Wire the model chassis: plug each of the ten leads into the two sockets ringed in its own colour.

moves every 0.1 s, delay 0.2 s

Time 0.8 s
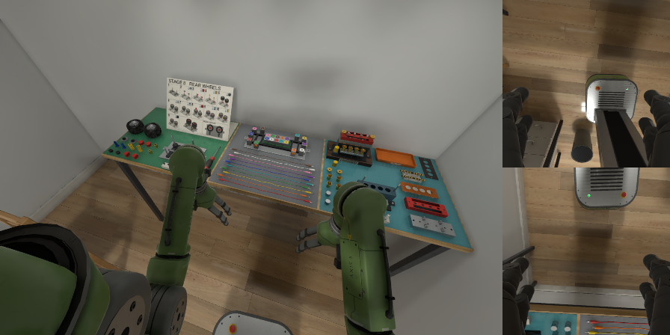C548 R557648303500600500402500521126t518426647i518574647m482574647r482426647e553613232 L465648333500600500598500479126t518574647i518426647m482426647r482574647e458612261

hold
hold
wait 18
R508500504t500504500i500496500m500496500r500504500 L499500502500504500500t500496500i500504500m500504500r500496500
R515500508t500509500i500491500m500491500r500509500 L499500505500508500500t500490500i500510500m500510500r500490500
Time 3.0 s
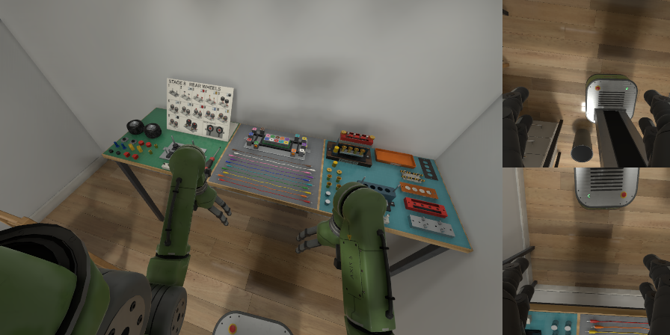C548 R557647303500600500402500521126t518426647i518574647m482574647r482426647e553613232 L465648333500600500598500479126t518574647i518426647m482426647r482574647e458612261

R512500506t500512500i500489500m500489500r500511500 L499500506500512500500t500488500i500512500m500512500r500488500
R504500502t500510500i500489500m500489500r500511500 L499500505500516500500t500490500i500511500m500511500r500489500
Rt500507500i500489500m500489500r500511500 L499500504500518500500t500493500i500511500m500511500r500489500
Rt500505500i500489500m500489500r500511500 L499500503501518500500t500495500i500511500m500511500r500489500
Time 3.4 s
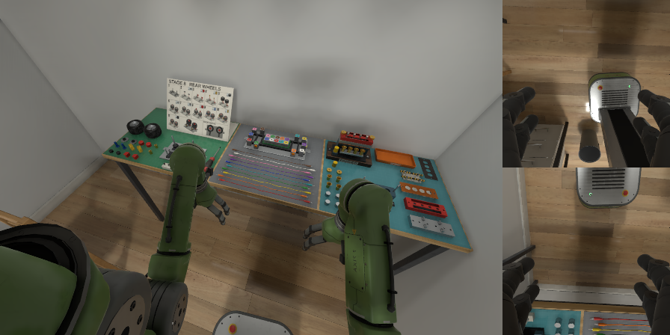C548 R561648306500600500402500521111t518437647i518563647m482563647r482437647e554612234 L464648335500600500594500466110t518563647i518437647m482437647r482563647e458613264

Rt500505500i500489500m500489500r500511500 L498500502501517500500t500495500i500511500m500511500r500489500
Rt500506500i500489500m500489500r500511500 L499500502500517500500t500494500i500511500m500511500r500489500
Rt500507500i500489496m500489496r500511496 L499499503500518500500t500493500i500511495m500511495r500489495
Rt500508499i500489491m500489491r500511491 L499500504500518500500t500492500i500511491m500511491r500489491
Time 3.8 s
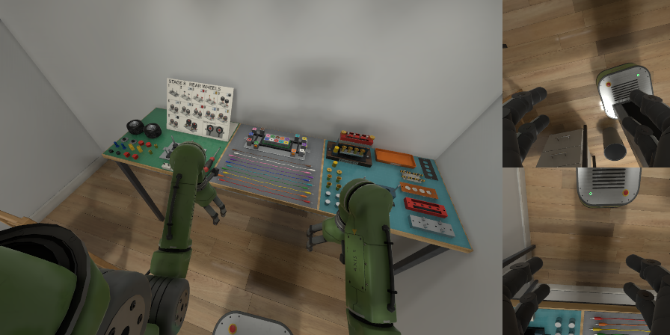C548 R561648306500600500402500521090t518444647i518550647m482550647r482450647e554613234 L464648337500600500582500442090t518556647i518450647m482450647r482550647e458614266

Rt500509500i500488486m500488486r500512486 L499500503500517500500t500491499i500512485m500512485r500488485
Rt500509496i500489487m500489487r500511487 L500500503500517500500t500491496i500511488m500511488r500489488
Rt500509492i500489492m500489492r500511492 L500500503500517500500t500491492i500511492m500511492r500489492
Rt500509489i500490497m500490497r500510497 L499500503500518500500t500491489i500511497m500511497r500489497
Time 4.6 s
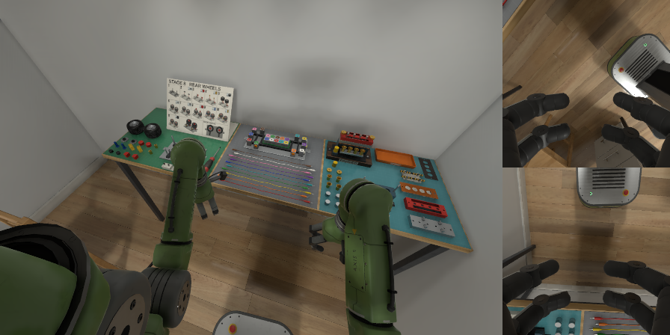C548 R561648306500600500402500521038t518468633i518523631m482523631r482477631e554613234 L463649340500600500540500409037t518532633i518478630m482478630r482522630e458614269

Rt500505500i500497500m500497500r500503500 L500500503500518500500t500495500i500504500m500504500r500496500
Rt500507500i500497500m500497500r500503500 L500500502500517500500t500493500
Rt500507500 L499499503500517500500t500493500i500502500m500502500r500498500
Rt500506500 L499499503500517500500t500494500
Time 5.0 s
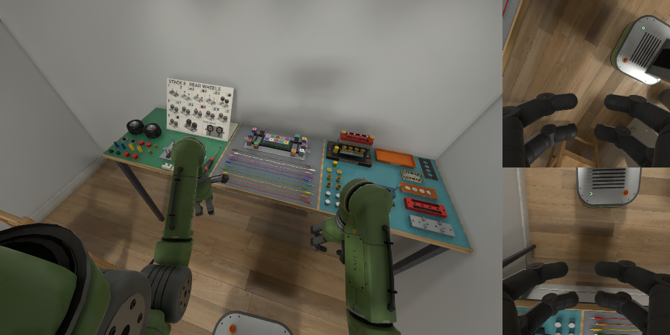C548 R561648306500600500402500521023t518476631i518516631m482516631r482484631e554613234 L463649342500600500515500401023t518524631i518485631m482485631r482515631e458614271

Rt500506500 L499500504500517500500t500495500
Rt500501499i500498499m500498499r500502499 L499500504500516500500t500499499i500502499m500502499r500498499
Rt500504497i500492496m500492496r500508496 L499500504500512500500t500496497i500508496m500508496r500492496
Rt500501499i500498499m500498499r500502499 L499500504501507500500t500499499i500502499m500502499r500498499
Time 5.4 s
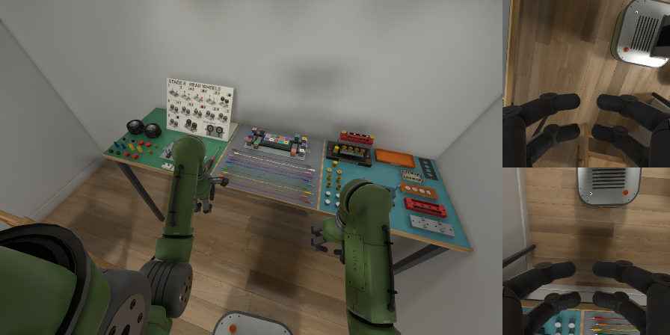C548 R561648306500600500402500521014t518484631i518514631m482514631r482486631e554613234 L463649344500600500489499401014t518516631i518486631m482486631r482514631e458614273

Rt500502501i500502501m500502501r500498501 L499500502501503500500t500498501i500498501m500498501r500502501
hold
L500499499
hold
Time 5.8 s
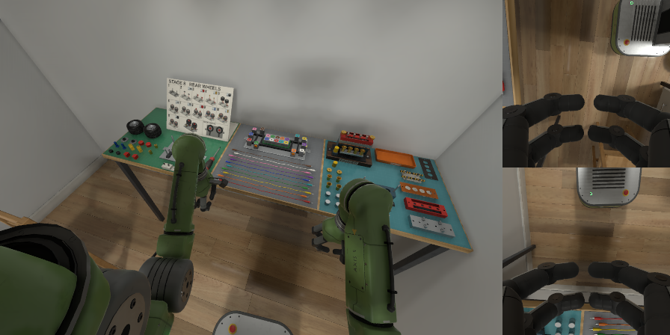C548 R561648306500600500402500521010t518486630i518512630m482512630r482488630e554613234 L462649346500600500479500402010t518514630i518488630m482488630r482512630e458615274

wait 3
L500499498
hold
R500499498
hold
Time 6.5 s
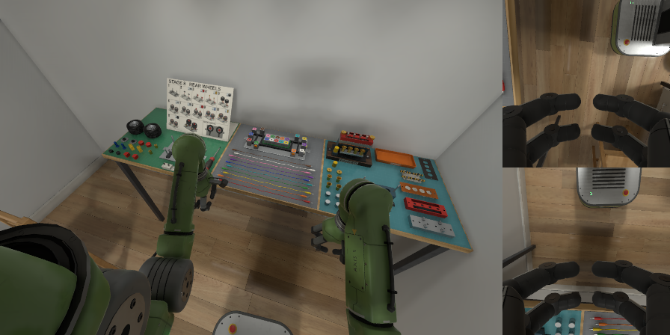C548 R561648306500600500402500521011t518486631i518514630m482514630r482486630e554613234 L462649346500600500479500402011t518514630i518486630m482486630r482514630e458614274

hold
R500500499
R501501499500500499500
R504502499500500498500
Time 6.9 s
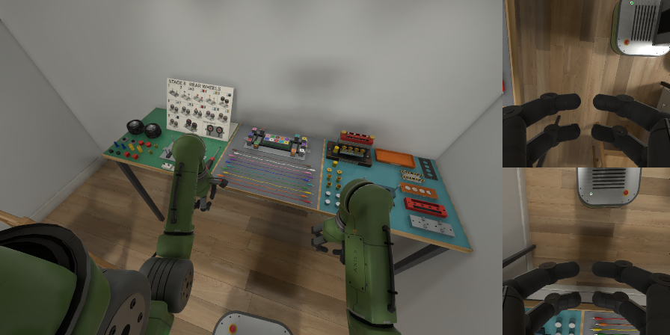C548 R561648306500600500402500521011t518486631i518514630m482514630r482486630e554613234 L462649346500600500479500402011t518514630i518486630m482486630r482514630e458614274

R507503498500500496500
R510505497499500494500
R512506497499501492500
R515507498499501490500e500500497
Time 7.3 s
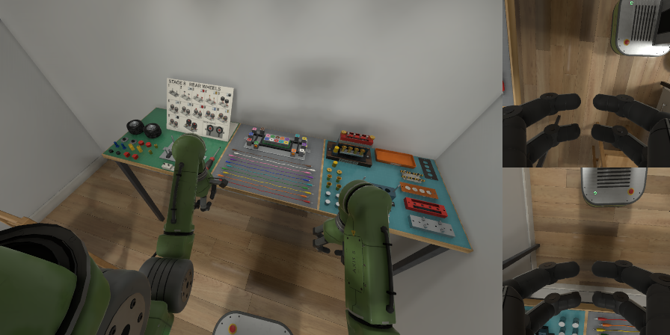C548 R564649305506600499402506521011t518486631i518514630m482514630r482486630e554614234 L462649346500600500479500402011t518514630i518486630m482486630r482514630e458614274

R518507498500500488500e500499496
R520507499500499487500e500502496
R522507499500499485500e500504496
R524506500501499484500e500502496
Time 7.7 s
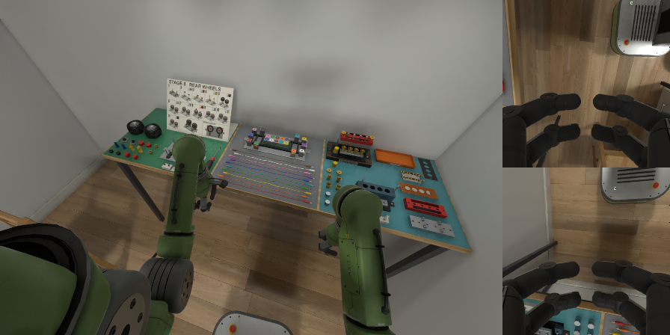C548 R571653305520598498404520521011t518486631i518514630m482514630r482486630e554614233 L462650346500600500479500402011t518514630i518486630m482486630r482514630e458615274

R525505502502498482500e500503495
R526502505503497481500e500504495
R526500508504496480500e500504494
R524498511506495479500e501504493
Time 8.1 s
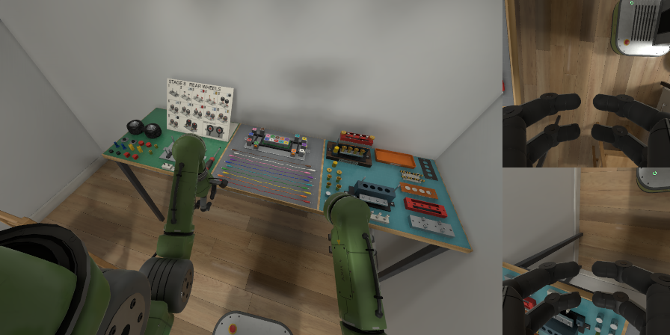C548 R584654306546589501413545519011t518486631i518514630m482514630r482486630e553615230 L462649346500600500480500402011t518514630i518486630m482486630r482514630e458614274

R521496514507493479500e501504492
R518494517508491479500e501505491
R513492522510488479500e502505491
R507491526511485479500
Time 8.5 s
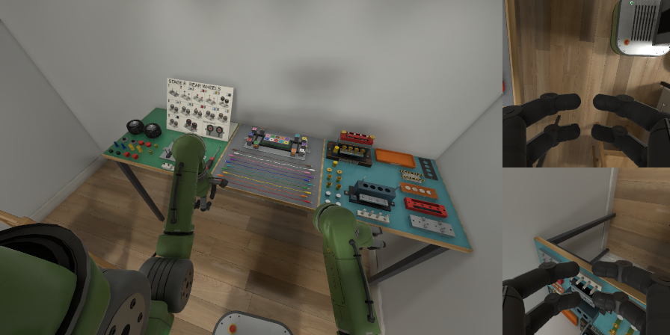C548 R594652313570570514429568517011t518486631i518514630m482514630r482486630e554617228 L462649346500600500480500402011t518514630i518486630m482486630r482514630e458614274

R499491529512483480500e503505490
R490491532512480482500e503502489
R481493533512477484500e503503488
R472496533511474486500e504504487
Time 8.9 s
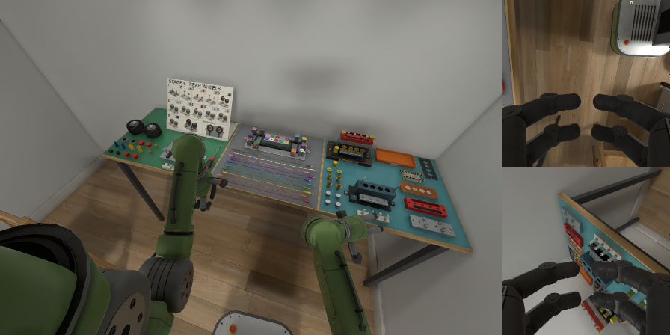C548 R595648327580543542447584514011t518486631i518514630m482514630r482486630e555619224 L462649346500600500479500402011t518514630i518486630m482486630r482514630e458614274

R465497531510471488500e504504488 Le500499500
R460500528507470489500
R457503524504469488500e502502489
R458504521502469487500e501499491
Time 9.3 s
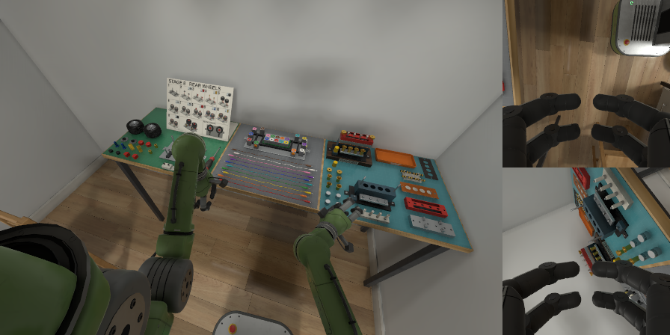C548 R580646342562521576460591507011t518486631i518514630m482514630r482486630e556621220 L462649346500600500479500402011t518514630i518486630m482486630r482514630e458614274

R462505517499470485500
R468503514497472483500
R474499512496473480500
R480495511497474477500
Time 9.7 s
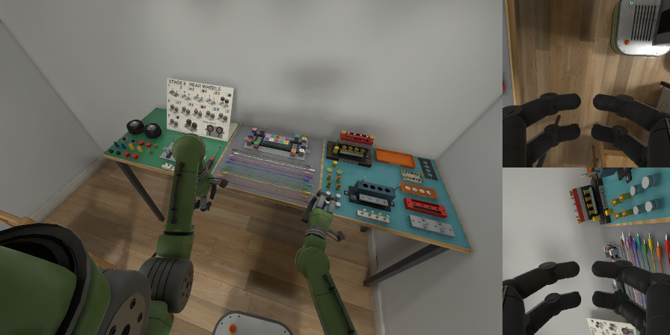C548 R563648351528513595481598493011t518486631i518514630m482514630r482486630e556621217 L462649346500600500479500402011t518514630i518486630m482486630r482514630e458614274

R484491510497476476500
R485489508497477475500
R486489505498476476500e494493508
R487490502497476477500e495496509
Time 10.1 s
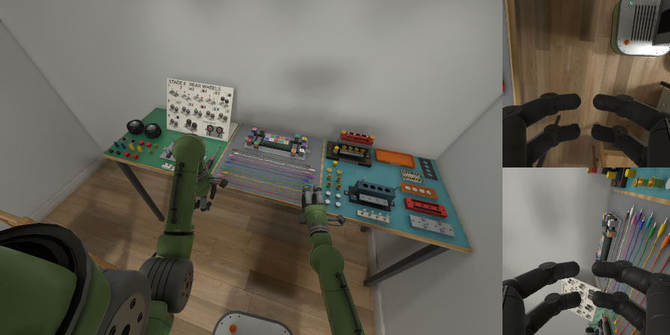C548 R554645356498513599519597487011t518486631i518514630m482514630r482486630e553618219 L462649346500600500479500402011t518514630i518486630m482486630r482514630e458614274

R488493499496476477500e496496510
R489497495495477476500e498496512
R490501491494476476500
R491505488493476476500
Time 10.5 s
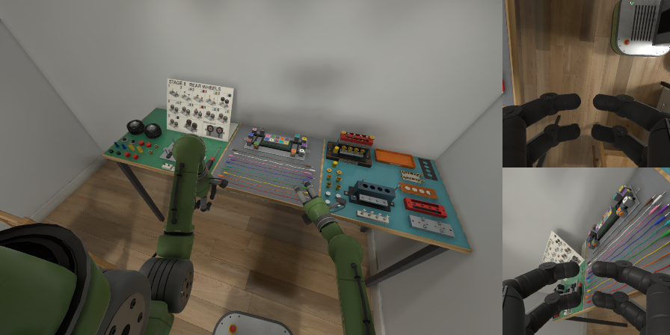C548 R547644356470525592555583495011t518486631i518514630m482514630r482486630e552617223 L462650346500600500480500402011t518514630i518486630m482486630r482514630e458615274

R493507485494475476500
R496508483494475476500e503499515
R498509481495474476500e504501516
R501509481495473477500e505500517
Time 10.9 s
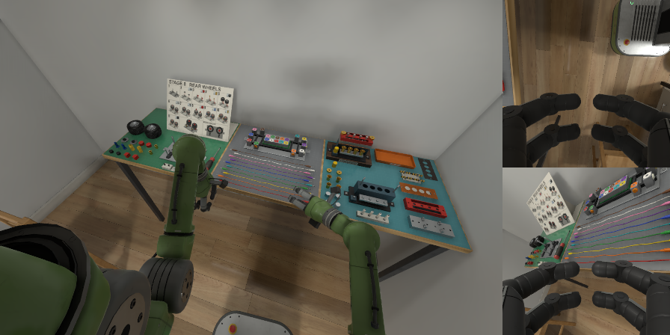C548 R544648349453547574580559513011t518486631i518514630m482514630r482486630e552616228 L462649346500600500479500402011t518514630i518486630m482486630r482514630e458615274

R504509480496473477500e505500518
R508508480496474477500e506501517 Le500499500
R512507480496474478500e506501517 Le500498500
R516505481496475479500
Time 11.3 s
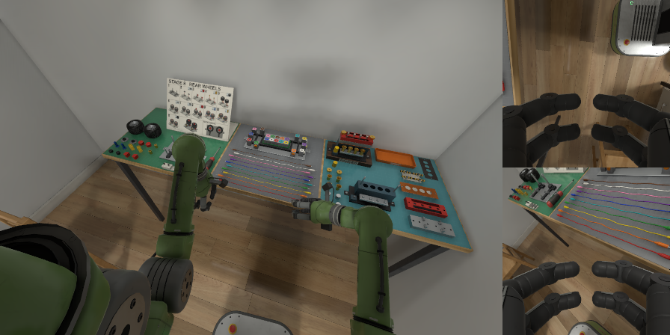C548 R545652341448566554585534540011t518486631i518514630m482514630r482486630e554615233 L462649346500600500479500402011t518514630i518486630m482486630r482514630e458614274

R519504482496476480500
R522502483496477481500
R524500484496478482500
R526499485496480483500
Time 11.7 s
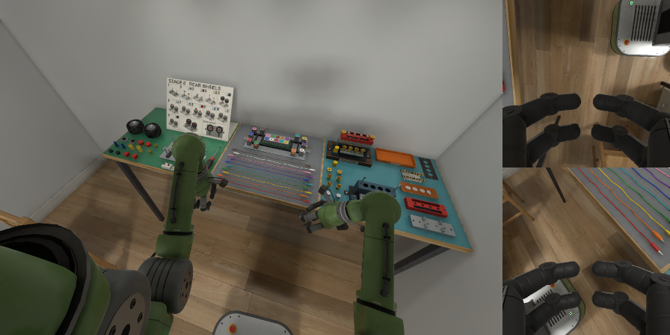C548 R554655332458586530570510570011t518486631i518514630m482514630r482486630e556613241 L462649345500600500479500402011t518514630i518486630m482486630r482514630e458613274

R527497487496482484500
R526495488495483485500
R526494490495484486500
R525494491496486487500
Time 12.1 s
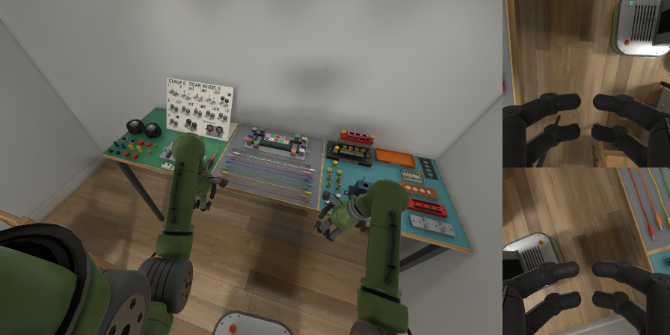C548 R566654325473595514550501587011t518486631i518514630m482514630r482486630e558611245 L462648346500600500479500402011t518514630i518486630m482486630r482514630e458613274

R523493492497488488500
R521492493497489490500
R518492495497491491500
R516494495497493492500
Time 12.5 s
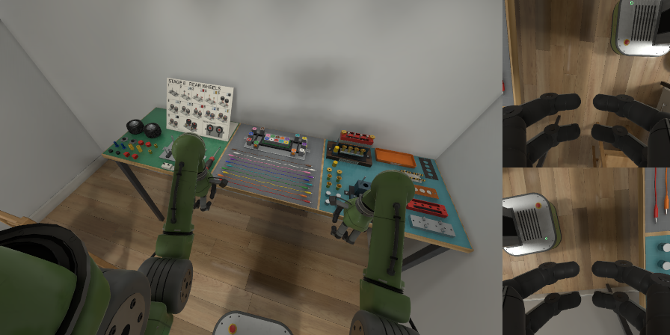C548 R577651322489599505532498595011t518486631i518514630m482514630r482486630e559610248 L462649345500600500479500402011t518514630i518486630m482486630r482514630e458613273

R513494496497494494500
R510495497498495495500
R507496497499497496500
R505498498499498498500
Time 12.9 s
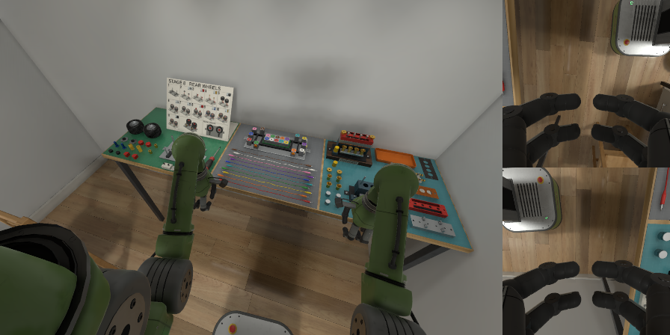C548 R583649320498600501523500597011t518486631i518514630m482514630r482486630e560609250 L462649345500600500479500402011t518514630i518486630m482486630r482514630e458613273

hold
R500499499
hold
hold
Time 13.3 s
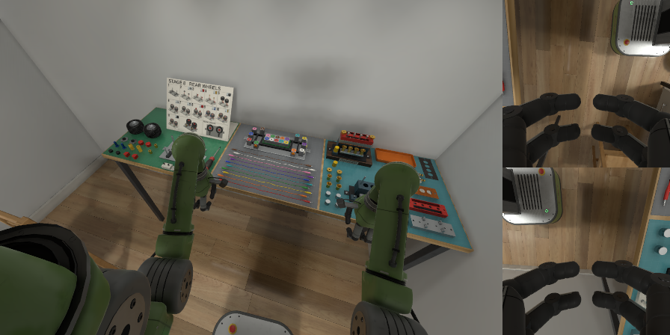C548 R585648320500600500521500598011t518486631i518514630m482514630r482486630e560609251 L462649345500600500479500402011t518514630i518486630m482486630r482514630e458613273

hold
B503501500
B510504499
B518507497
B527510496
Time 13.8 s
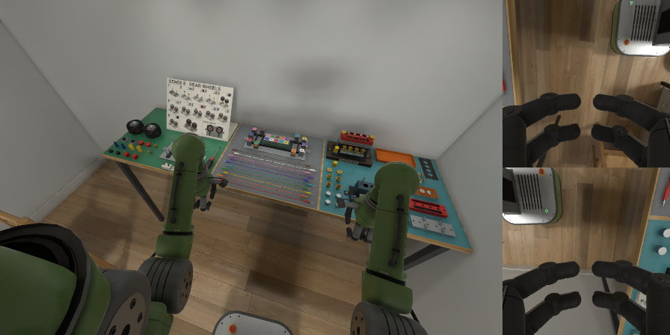C548 R585648321499600500521500598011t518486631i518514630m482514630r482486630e560609252 L462648346500600500479500402011t518514630i518486630m482486630r482514630e458613275

B534513496
B541516495
B546517494
B551519493
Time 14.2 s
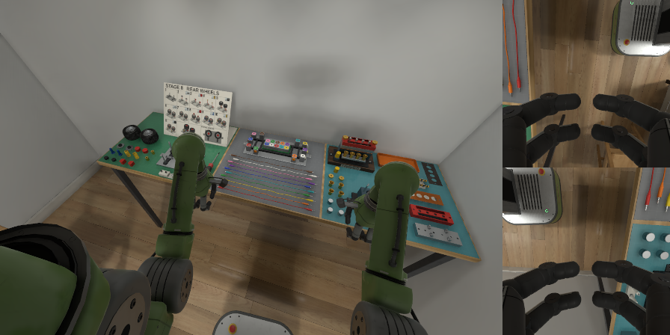C548 R585648320499600500521500598011t518486631i518514630m482514630r482486630e560609252 L462648346500600500479500402011t518514630i518486630m482486630r482514630e458613274

B554520493
B556521493
B556521493
B556521493
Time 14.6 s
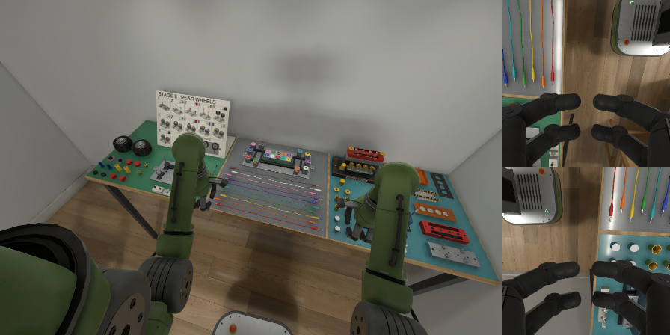C548 R585648320500600500521500598011t518486631i518514630m482514630r482486630e560609248 L462648346500600500479500402011t518514630i518486630m482486630r482514630e458613271

B555520493
B552519493
B548518494
B542516495
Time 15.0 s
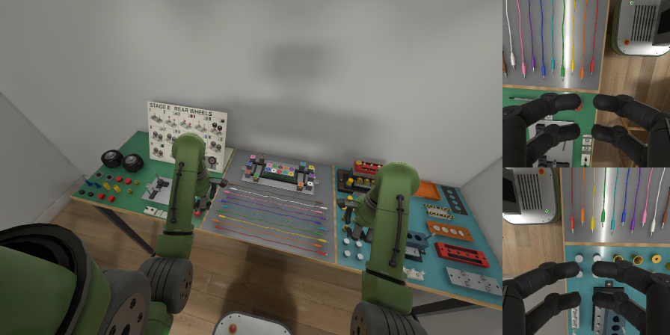C548 R585649320500600500521500598011t518486631i518514630m482514630r482486630e560609250 L462649345500600500479500402011t518514630i518486630m482486630r482514630e458613273

B536514495
B529511496
B521508497
B513505499
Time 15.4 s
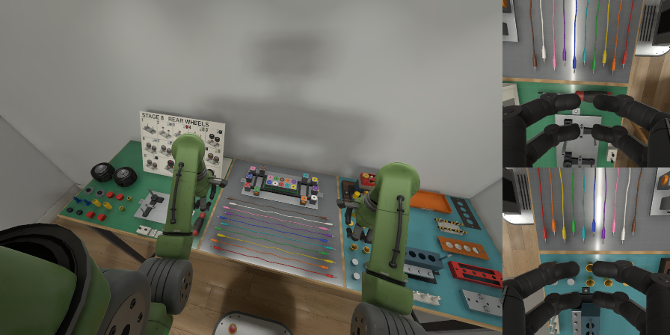C548 R585649319500600500521500598011t518486631i518514630m482514630r482486630e560609247 L462649345500600500479500402011t518514630i518486630m482486630r482514630e458613270

hold
hold
hold
hold
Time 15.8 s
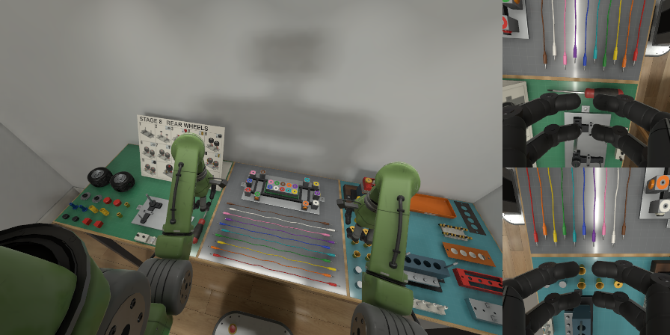C548 R585648319500600500521500598011t518486631i518514630m482514630r482486630e560609249 L462649345500600500479500402011t518514630i518486630m482486630r482514630e458613272

hold
hold
hold
hold
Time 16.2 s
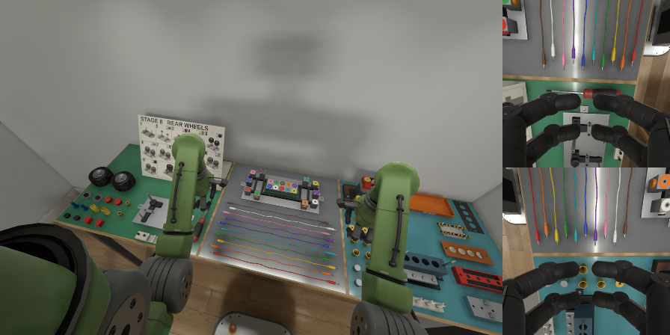C548 R585649320500600500521500598011t518486631i518514630m482514630r482486630e560609251 L462648346500600500479500402011t518514630i518486630m482486630r482514630e458613274

hold
hold
R493500505 L510500501
R486503513 L521502506
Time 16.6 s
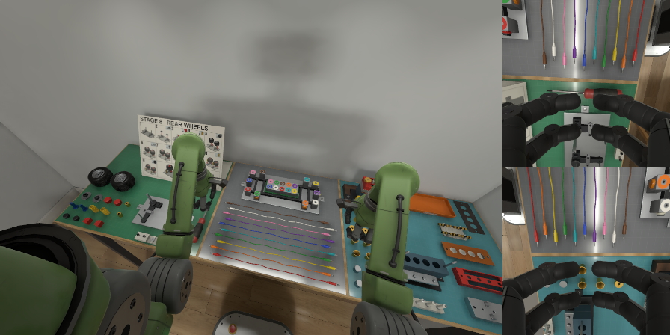C548 R585648320500600500521500598011t518486631i518514630m482514630r482486630e560609251 L462648345500600500479500402011t518514630i518486630m482486630r482514630e458613273

R479511520e498508514 L531509510500501500500e504499506
R475519524500501500500e499507509 L538516511e510503511
R477527521e497500506 L537524510500501500500e511510511
R481533517501501500500 L532531508501502499500
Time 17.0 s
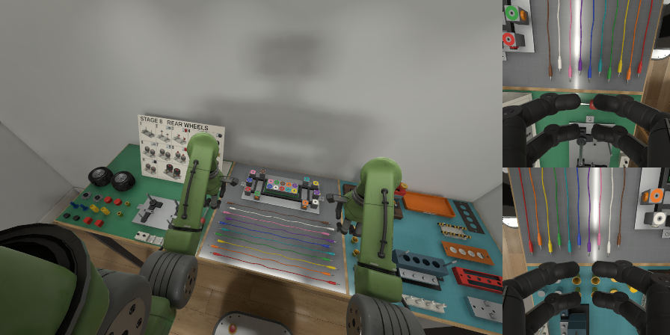C548 R576653328500600499522501598011t518486631i518514630m482514630r482486630e559610256 L475652349499600500479499402011t518514630i518486630m482486630r482514630e461613277

R485537512501502500500 L525537505501502499500
R488539509 L520541504
R492541506501501500500 L515543503
R495539504 L510541502501501499500
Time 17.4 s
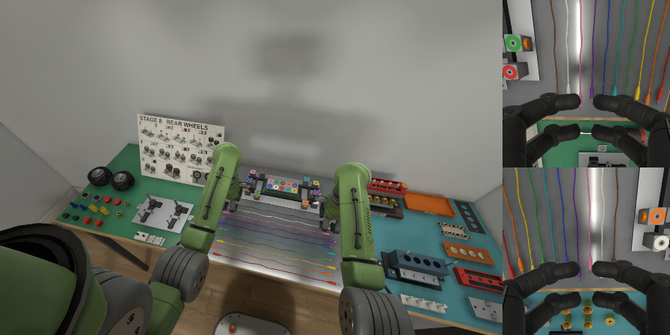C548 R569668334500600499524501597011t518486631i518514630m482514630r482486630e558614259 L486667353499600499477499403011t518514630i518486630m482486630r482514630e465620280

R496529502 L506531501
R498518501 L503520500
R499508499 L501509498
hold
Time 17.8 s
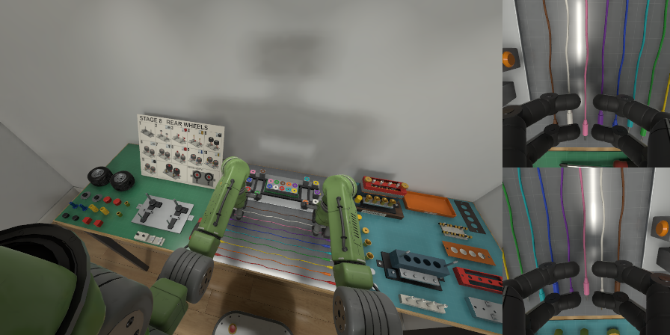C548 R568681336500600499524501597011t518486631i518514630m482514630r482486630e557619260 L490681353500600500476500403011t518514630i518486630m482486630r482514630e466625280

hold
hold
R500511499e500499500 L500510500e500497502
R501521498500499500500 L500521501500499500500
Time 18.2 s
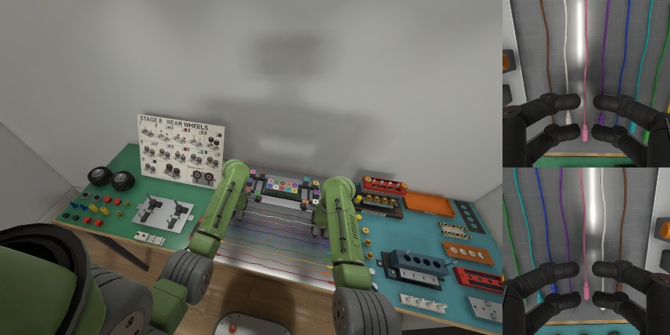C548 R568682336500600500524500597011t518486631i518514630m482514630r482486630e557619260 L490682353500600500476500403011t518514630i518486630m482486630r482514630e466626280

R501521498500498500500 L500522500
R500517499 L500517500
R499512499 L499512499
R499508498 L499508499500500500500
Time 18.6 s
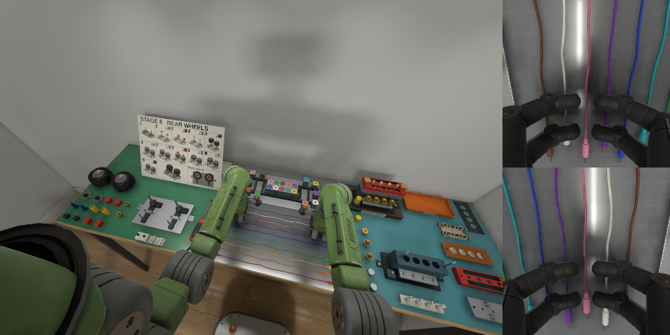C548 R568692336500600499522501597011t518486631i518514630m482514630r482486630e557622260 L490691354500600500477500403011t518514630i518486630m482486630r482514630e466627280

R500504498 L500503499
hold
hold
R500502499 Lm500499501
